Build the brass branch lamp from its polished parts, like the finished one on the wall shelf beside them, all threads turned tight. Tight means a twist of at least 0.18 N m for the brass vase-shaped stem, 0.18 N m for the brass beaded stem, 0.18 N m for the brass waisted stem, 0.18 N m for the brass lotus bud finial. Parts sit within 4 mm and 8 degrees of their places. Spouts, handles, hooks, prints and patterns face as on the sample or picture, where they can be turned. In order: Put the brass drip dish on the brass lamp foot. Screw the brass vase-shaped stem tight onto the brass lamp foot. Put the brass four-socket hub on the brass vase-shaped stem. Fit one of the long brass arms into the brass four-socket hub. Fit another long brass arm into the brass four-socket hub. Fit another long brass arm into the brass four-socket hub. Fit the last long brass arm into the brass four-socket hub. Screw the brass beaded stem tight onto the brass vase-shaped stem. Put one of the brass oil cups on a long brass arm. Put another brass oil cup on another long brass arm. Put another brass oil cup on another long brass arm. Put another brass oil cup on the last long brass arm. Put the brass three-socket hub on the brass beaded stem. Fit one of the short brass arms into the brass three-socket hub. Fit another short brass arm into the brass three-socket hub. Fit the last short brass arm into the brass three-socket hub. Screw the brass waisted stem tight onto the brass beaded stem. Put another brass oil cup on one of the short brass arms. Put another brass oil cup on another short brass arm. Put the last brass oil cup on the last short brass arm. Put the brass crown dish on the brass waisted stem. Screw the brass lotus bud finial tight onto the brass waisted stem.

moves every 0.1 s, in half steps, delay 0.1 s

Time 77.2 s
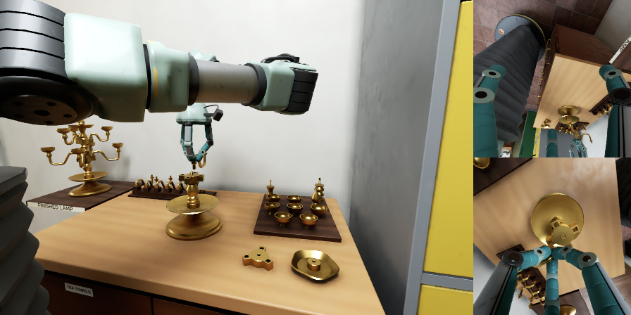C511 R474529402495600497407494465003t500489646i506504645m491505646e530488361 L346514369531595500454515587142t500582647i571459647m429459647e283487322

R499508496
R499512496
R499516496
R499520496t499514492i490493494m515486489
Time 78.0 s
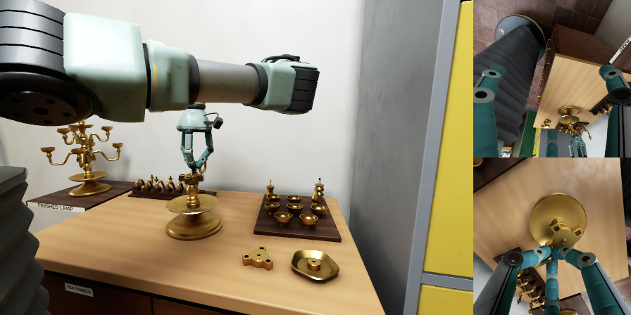C511 R474534402495600496406494466003t500489646i506504645m490505646e531489360 L346514369531595500454515587142t500582647i571459647m429459647e283487322

R500504497t499513492i493495495m514487489
Rt499513493m513487490
hold
Rt499514492i492495495m514486489
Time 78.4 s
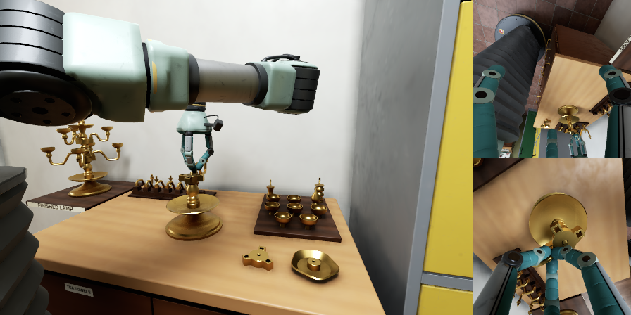C511 R474535402495600497406494466003t500489646i506504645m490505646e531488360 L346514368531595500454515587142t500582647i571459647m429459647e283487322

Rt499515492m515486488
Rt499511494i494496496m512490491
Rt500504498i498499499m504496498
Rt500499500i501500500m499500500
Rt500498500i502501500m498501500
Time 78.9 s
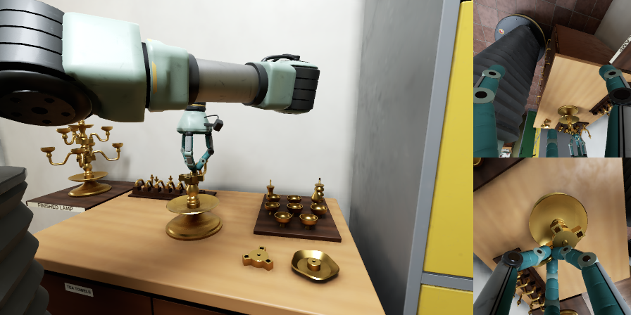C511 R474535402495600497406494466004t500489646i506504645m490506646e531488360 L346514369531595500454515587142t500582647i571459647m429459647e283487322

Rt500497500i504502500m497501500
R499496496t500496500i505503501m497502500
R499488496
R497470497t500496500i506503501m497502500
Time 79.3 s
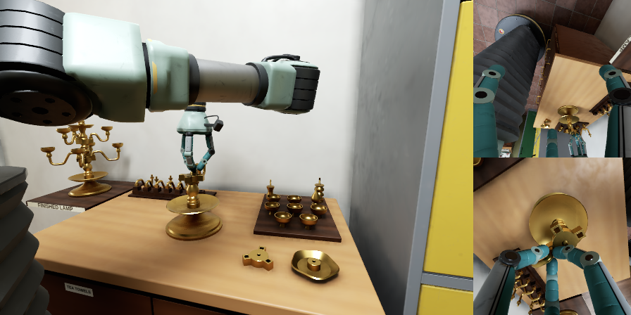C511 R474535402495600497406494466011t500485646i509506645m487507646e531488360 L346514369531595500454515587142t500582647i571459647m429459647e283487322

R493452501t500497500i506503501m497502500
R478438515
R459436532501502499500
R428460558500504500500t500499500e427524595
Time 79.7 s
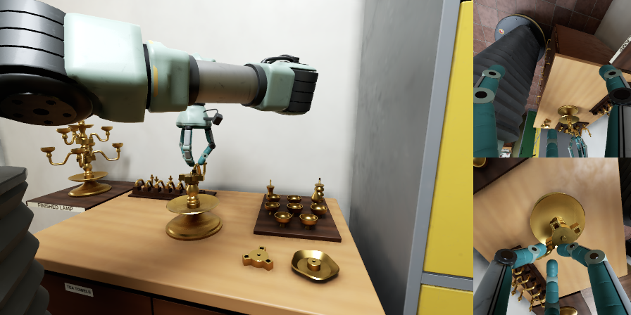C511 R474530403495600497406494466020t500481646i515509646m484509646e530489361 L346514368531595500454515587142t500582647i571459647m429459647e283487322

R402490580e405520609
R381520599499506499500e386518616
R368540611i501500500e375514612
R362552616501506499500
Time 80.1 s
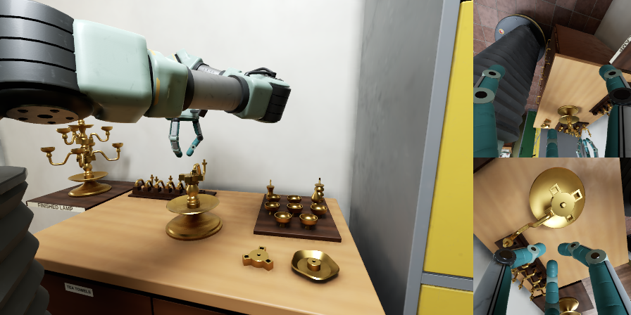C511 R462527413494600496406493468022t500481646i516509646m483510646e518492376 L346514369531595500454515587142t500582647i571459647m429459647e283487322

R359556616501506499500
R359560616501506499500e344518590
R359560616501506499500e334516580
R359562619503506497500e323514568
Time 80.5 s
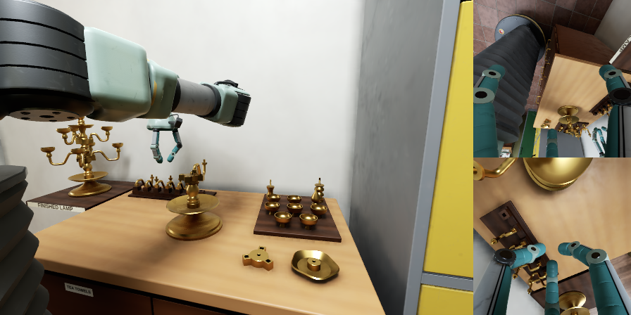C511 R442535431495600496405494470023t500481646i517509646m483510646e497495391 L346514369531595500454515587142t500582647i571459647m429459647e283486322

R362560616504506499500e314512558
R373558607503506500500
R386554595503506500500
R403550581
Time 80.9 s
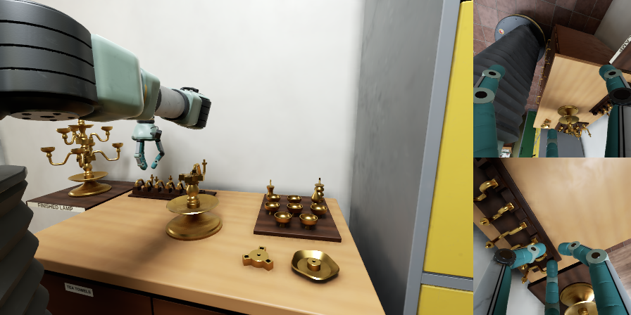C511 R421544449496600496404495473023t500481646i517509646m483510646e471496401 L346514369531595500454515587142t500582647i571459647m429459647e283486322

R421546565503504500500
R440542550
R461532531
R478524515
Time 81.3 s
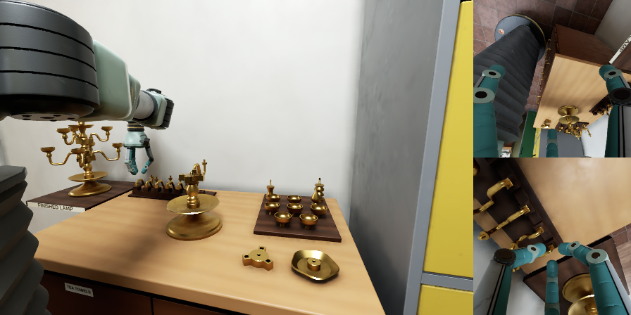C511 R407551461496600496403495475023t500481646i517509646m483510646e447496402 L346514369531595500454515587142t500582647i571459647m429459647e283486322

hold
hold
hold
hold
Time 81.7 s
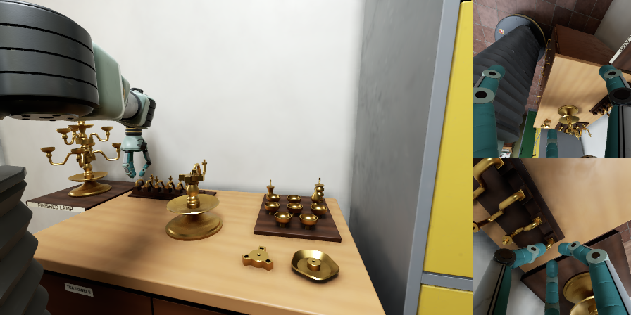C511 R404554464496600497403495475023t500481646i517509646m483510646e437495401 L346514368531595500454515587142t500582647i571459647m429459647e283486322

hold
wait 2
R502502490
R503510489
R505524487500502500500
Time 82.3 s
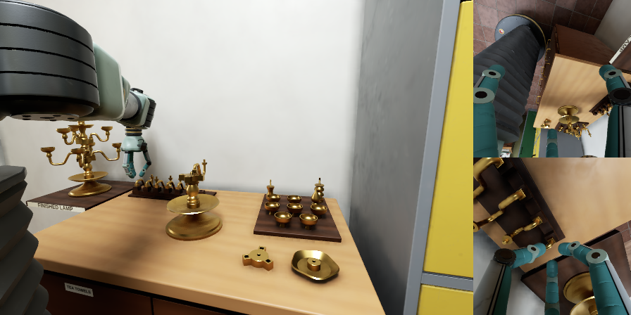C511 R404555464496600497403495475023t500481646i517509646m483510646e437495401 L346514368531595500454515587142t500582647i571459647m429459647e283486322

R508536488
R506538489
R505532490t500504500i497498500m503498500
R503520492i496498500m504498500
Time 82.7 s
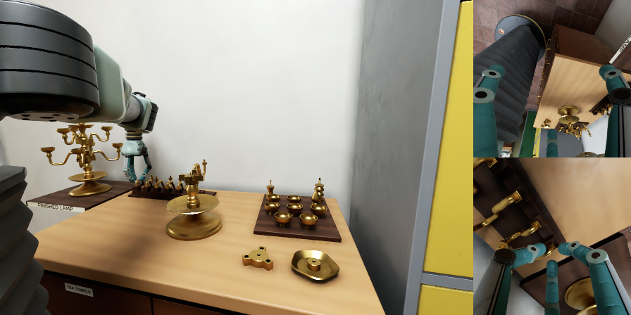C511 R405559463496600497403495476023t500481646i517509646m483510646e439499401 L346514368531595500454515587142t500582647i571459647m429459647e283486322

Rt500504500i496498500m504498500
Rt500504500i496498500m504497500
Rt500504500i496498500m504497500
Rt500504500i496498500m504497500
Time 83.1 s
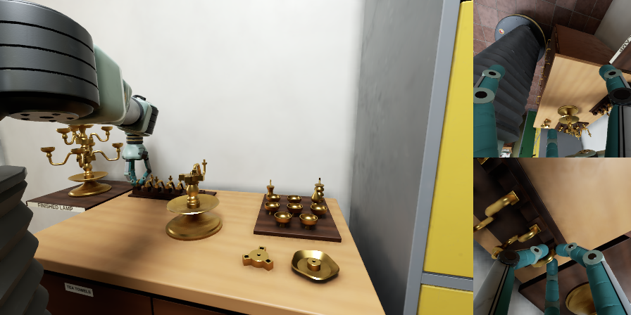C511 R405562463496600497403495476013t500485646i513507647m487507647e439500401 L346514368531595500454515587142t500582647i571459647m429459647e283486322

Rt500503498i495498497m505497497
Rt500504497i494497496m507496495
Rt500506497i494496496m509495495
R502494493t500506498i496497499
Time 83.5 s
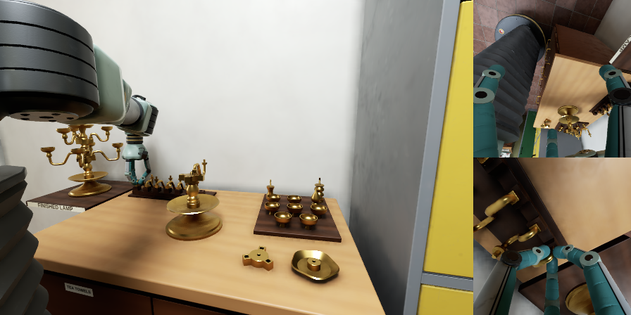C511 R405562463496600497403495476006t500488646i508505645m490506646e439500401 L346514368531595500454515587142t500582647i571459647m429459647e283486322

R503488492t500507498m509494496
R505472490501496499500t500508497i496497499m510493495
R508454485501490499500t500509496i495497497m511492494
R519432474501474499500t500509495i494496496m512492492
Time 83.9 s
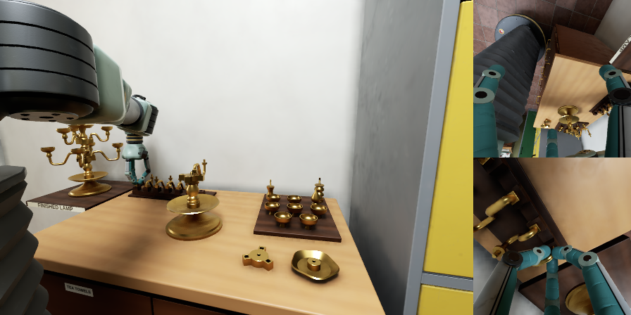C511 R405562463496600497403496476005t500489646i507504645m490506647e439500401 L346514368531595500454515587142t500582647i571459647m429459647e283486322

R536420456501454501500t500510495i493495496m513491492
R555424436501428501500t500511494i492495495m514490491
R571432418501406501500t500512494i491495495m514490490
R585442403503384500500t500513493i490494494m515489489
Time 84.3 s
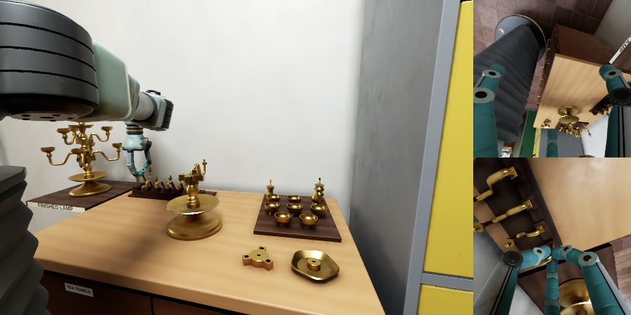C511 R409552459497600497409496459004t500489646i507504645m491506647e452497403 L346514368531595500454515587142t500582647i571459647m429459647e283486322

R595448393503370500500i489494493m516488488
R601450385503358500500t500514492i489493493
R605450381501354501500
R605452378501352501500
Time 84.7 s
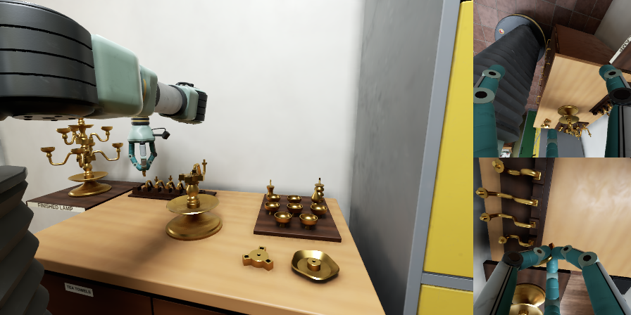C511 R422544445499600498450498413003t500489646i507504645m491505646e476492400 L346514369531595500454515587142t500582647i571459647m429459647e283487322

R607452380499350501500
R607452380499350501500
R605452381497350500500
R605450381499350501500i490494494m516487488
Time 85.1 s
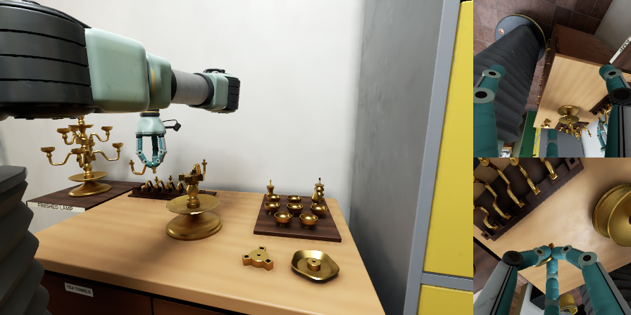C511 R438537428500600498524498403003t500489646i507504645m491505646e497486391 L346514368531595500454515587142t500582647i571459647m429459647e283487322

R604450380497350500500
R605450381497350500500
R604452382496350501500
R599458386496356501500
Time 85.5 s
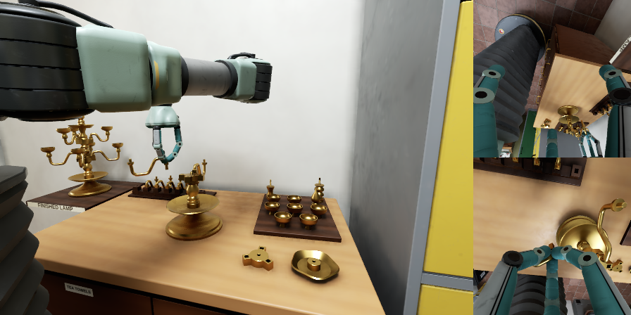C511 R454530410502600498585498447003t500489646i507504645m491505646e515481379 L346514369531595500454515587142t500582647i571459647m429459647e283487322

R592470393494366500500
R576486411494388500500
R556504434496416498500
R536514459497446500500
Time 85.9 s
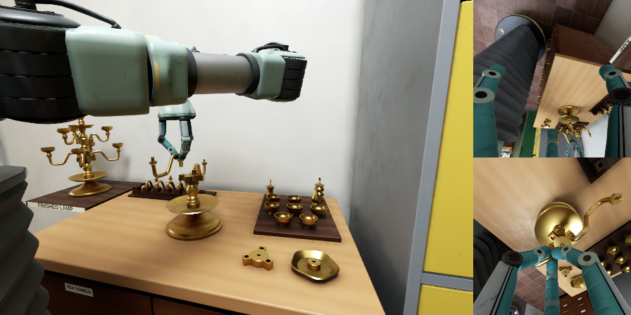C511 R468525394503600498599497514003t500489646i507504645m491505646e527482364 L346514368531595500454515587142t500582647i571459647m429459647e283487322

R518516475
R508512488t499514492i491495495m516486488
hold
hold
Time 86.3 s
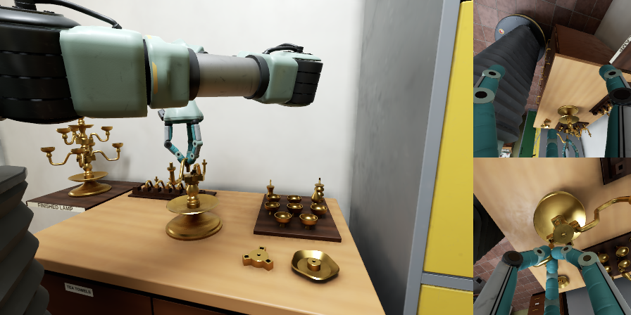C511 R473528390503600498593498537003t500489646i507504645m491505646e531485359 L346514369531595500454515587142t500582647i571459647m429459647e283487322

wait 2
R499496499
R497496500t499514492i492495496m515485488
R496498501497498500500
R496498501
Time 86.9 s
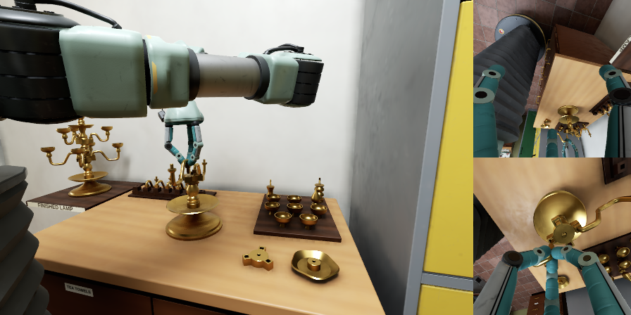C511 R473528390503600498593498537003t500489646i507504645m491505646e531485358 L346514369531595500454515587142t500582647i571459647m429459647e283487322

R496502501
R497502500t499514492i494496497m515486488
R499504499t499514492
R499506499t499514492i495497497
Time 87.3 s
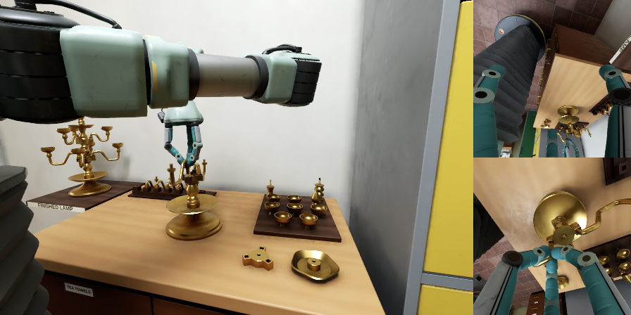C511 R473529390504600496592498538003t500489646i506503645m490505646e531485359 L346514369531595500454515587142t500582647i571459647m429459647e283487322

R499508496t499514492
R499510496t499514492
R499514496
R499518496
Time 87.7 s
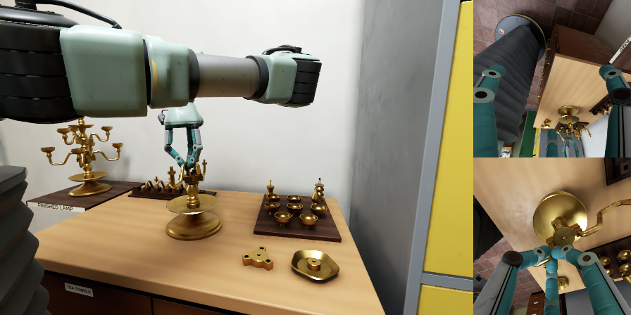C511 R473530390504600496592498538003t500489646i507503645m490505646e531485359 L346514369531595500454515587142t500582647i571459647m429459647e283487322

R499518496
R499514496
R499508496
hold
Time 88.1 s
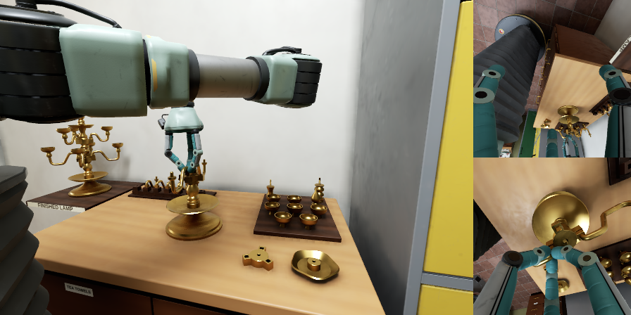C511 R472533390504600496592498538003t500489646i507504645m490505646e531486359 L346514369531595500454515587142t500582647i571459647m429459647e283487322

hold
Rt499515491m515485487
hold
hold
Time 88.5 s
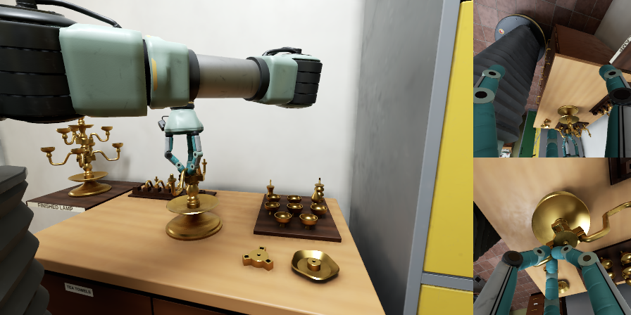C511 R472534390504600497592498538003t500489646i507504645m490505646e531486359 L346514369531595500454515587142t500582647i571459647m429459647e283487322

R500498497t499508496i497498499m508492494
Rt500500501i500500501m500500501
Rt500498500i501501500m499501500
Rt500498500i503502500m498501500
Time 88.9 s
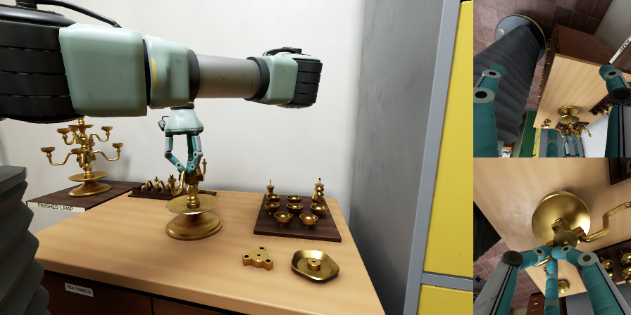C511 R473534390504600496592498538005t500488647i507504645m490506647e531486358 L346514369531595500454515587142t500582647i571459647m429459647e283487322

R499492499t500497499i504502500m497501499
R499488499t500502499i500499500m501499499
R497472497501502501500t500495500i506503501m496503500
R496456501503506500500i506504501m496503500
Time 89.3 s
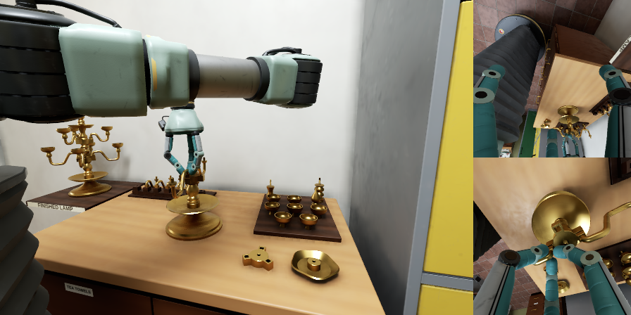C511 R473534390504600496592498538010t500486646i510505645m487507647e531486359 L346514369531595500454515587142t500582647i571459647m429459647e283487322

R488442511503522500500i506504501
R479440527501542499500i504503501
R464460550501572499500
R449486569501598499500
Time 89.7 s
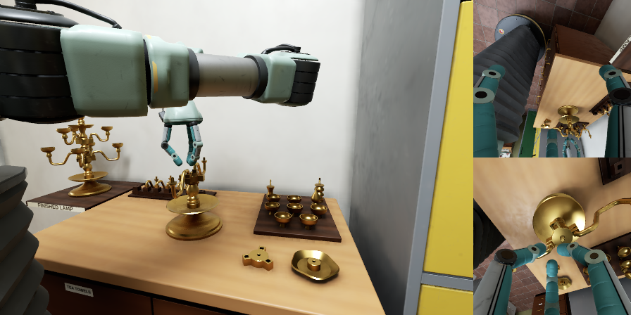C511 R471527392503600497595498530021t500481647i515509646m484509647e530484361 L346514368531595500454515587142t500582647i571459647m429459647e283487322

R439514584501620499500e442482573
R433530592503634497500
R431540596503642497500
R431544599503644497500
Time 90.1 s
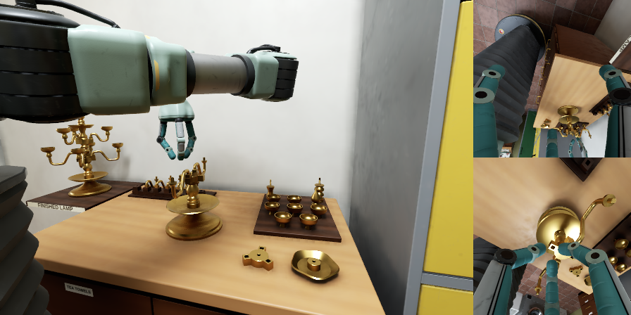C511 R464527403502600496597497477022t500481647i516509647m483510647e522481371 L346514369531595500454515587142t500582647i571459647m429459647e283487322

R431546599503646497500
R431546599503646497500
R429546601503646497500
R428546599501646499500
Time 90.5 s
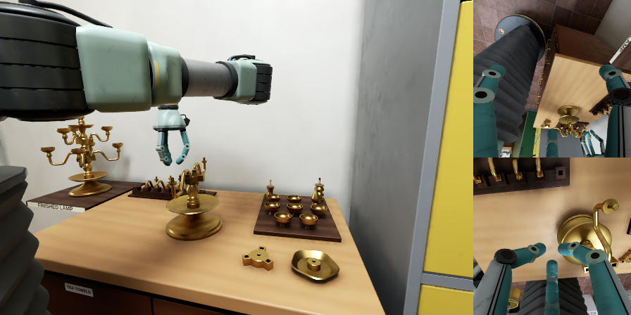C511 R453534419501600496556496417022t500481647i516509647m483510647e511483382 L346514369531595500454515587142t500582647i571459647m429459647e283487322

R428546599500646497500
R430546598500646497500
R430546598500646497500
R430546598499646499500
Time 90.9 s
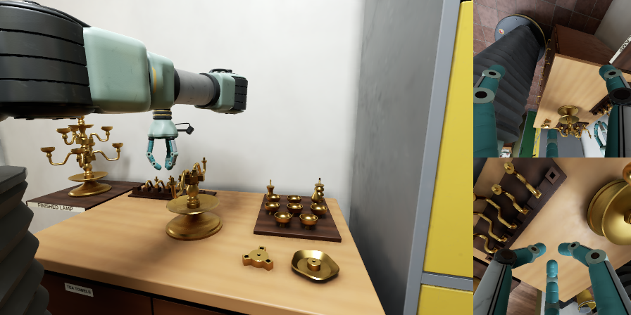C511 R443541434499600496484495401022t500481647i516509647m483510647e498488391 L346514369531595500454515587142t500582647i571459647m429459647e283486322

R431546596499642499500
R436546589497634497500
R446544574497614497500
R458538558499590499500
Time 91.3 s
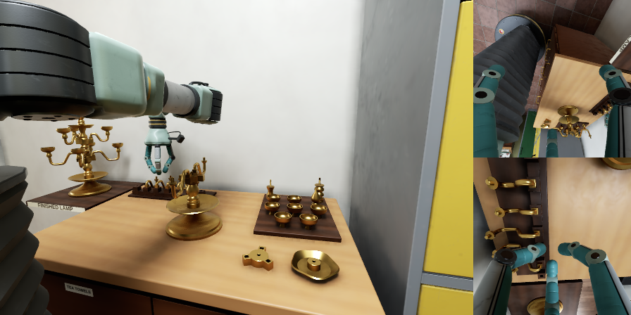C511 R433548449497600496422495438022t500481647i516509647m483510647e481494398 L346514369531595500454515587142t500582647i571459647m429459647e283486322

R473528536499560499500
R485518519500534500500
hold
R497502500
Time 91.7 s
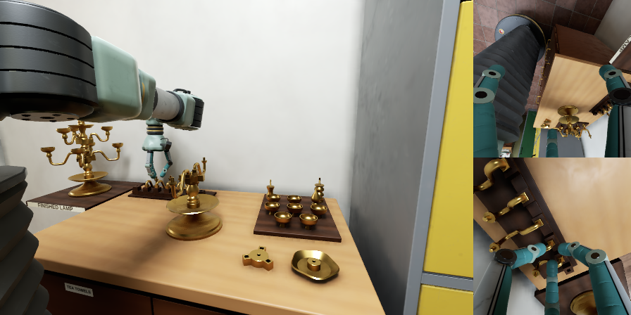C511 R427554457496600496404495473022t500481647i516509647m483510647e470498401 L346514369531595500454515587142t500582647i571459647m429459647e283486322

hold
hold
hold
R499502496501500499500
R500510494
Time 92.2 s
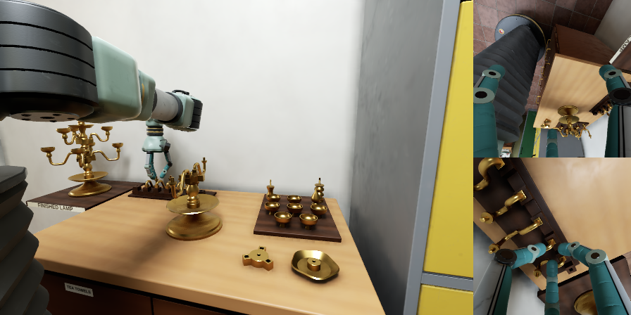C511 R427555458496600496403495475022t500481647i516509647m483510647e469498401 L346514369531595500454515587142t500582647i571459647m429459647e283486322

R499524493
R500536492
R500538494
R500534494t500505500i496498500m504498500
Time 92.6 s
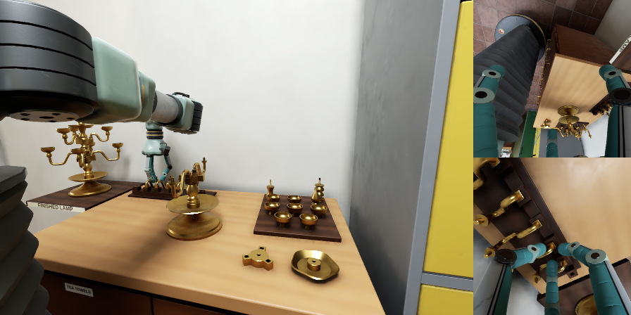C511 R427558457496600497403496475022t500481647i516509647m483510647e470500401 L346514368531595500454515587142t500582647i571459647m429459647e283487322

R499520496
R499510496t500505500i495497500m505497500
Rt500505500i495497500m505497500
Rt500501500i495497500m505497500
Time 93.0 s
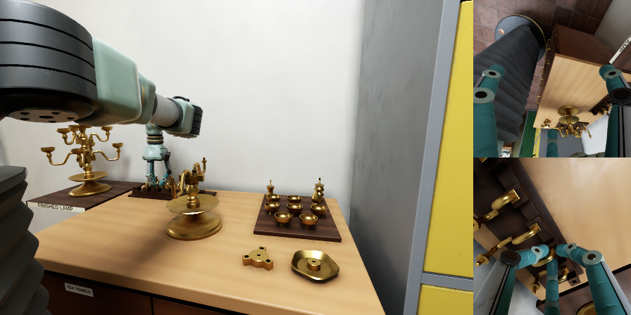C511 R427562457496600496403496475012t500486647i512507647m488507647e469502400 L346514369531595500454515587142t500582647i571459647m429459647e283487322

Rt500504498i495497497m505497497
Rt500506497i495497496m506496496
R500496497t500508497i494496496m507496496
R500490497i496497498
R502472493501498499500t500507497i497498499m507495496
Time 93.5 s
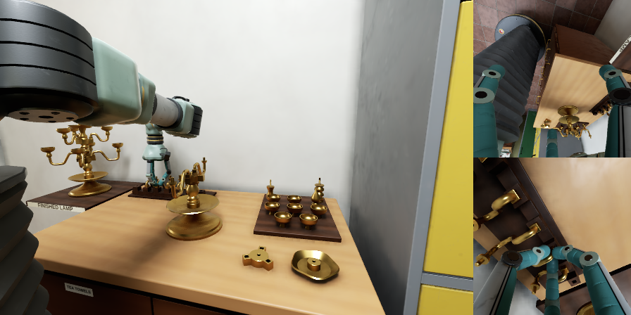C511 R427562457496600496403496475005t500488647i507504644m490506646e469502400 L346514368531595500454515587142t500582647i571459647m429459647e283487322

R505452487503494500500t500508496i496497498m508494495
R515426472503480500500m509493494
R532410449503462500500t500509496i495496498m510492494
R551404417501436499500t500510495i494496497m511491493
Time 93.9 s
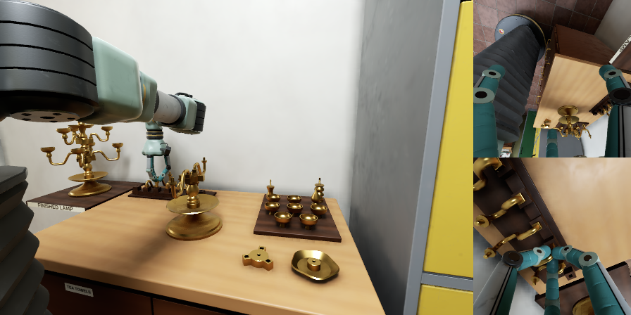C511 R428556456497600497404496471004t500489646i507504645m490506646e472500400 L346514369531595499454516587142t500582647i571459647m429459647e283487322

R571408391500416500500t500511494i493496496m512491492
R583418369500398500500t500512494i492495495m513490491
R592424358500388500500i491495494m514489490
R595428350500382500500t500513493i490494494m515488489
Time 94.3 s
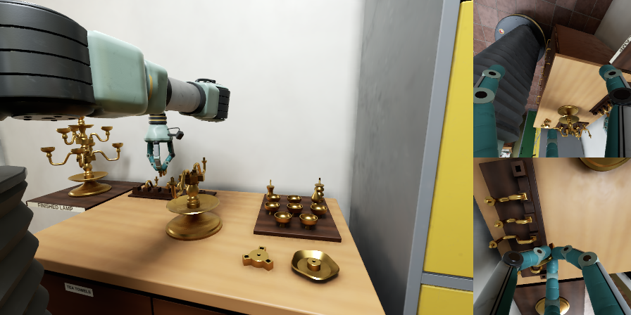C511 R438543441498600497425497434004t500489646i507504645m491506646e488492396 L346514368531595500454515587142t500582647i571459647m429459647e283487322

R597428348497380500500t500514492i489494493
R597428348497378500500
R595430350496380501500
R589440358496386501500
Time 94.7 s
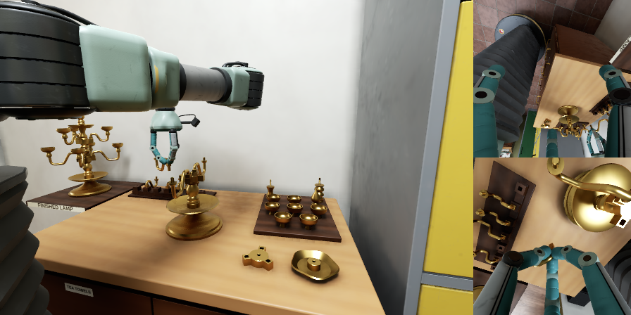C511 R452532419500600497476497403003t500489646i506504645m491506646e508485384 L346514368531595500454515587142t500582647i571459647m429459647e283487322

R582456370496396501500
R564480398497418500500i490494494m516487488
R544500427497442500500
R524510459497466500500
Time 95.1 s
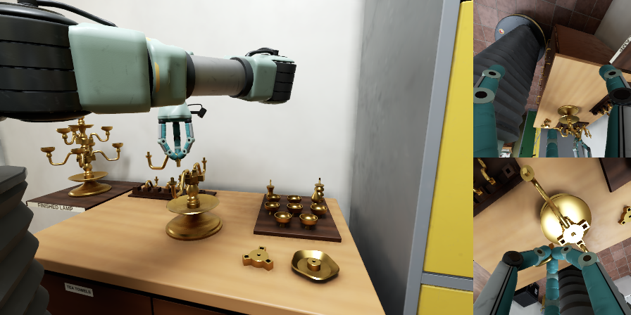C511 R465527401502600496527496404003t500489646i506504645m491506646e522483371 L346514368531595500454515587142t500582647i571459647m429459647e283487322

R512510478
R505506490
hold
hold
